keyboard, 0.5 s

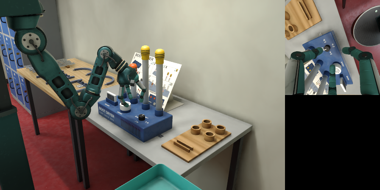R -50 472 1049, 18 98 6, -96 16 23, 62, tips 0 -39 152, 34 20 153, -34 20 152. Base. Camera 676, 0 39 92, 100 1 0

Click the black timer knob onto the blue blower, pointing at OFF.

> a1 r2 s1 l1
